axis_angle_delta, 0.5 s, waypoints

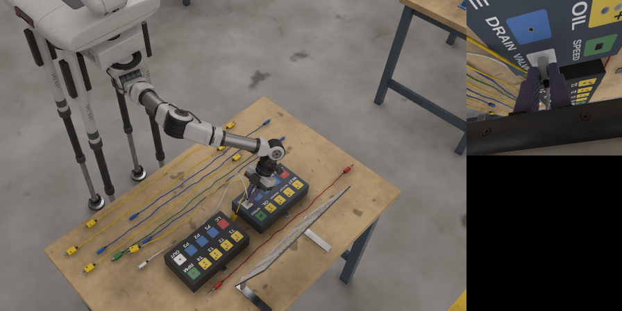R 861 67 91, 0 -55 -83, 100 0 0, 13. Base. Camera 1579 -740 1649, -45 45 -77, 69 72 1

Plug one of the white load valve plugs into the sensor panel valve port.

position: 0.0 0.0 0.2; gripper: 3.5
base: 0.0 0.0 0.0
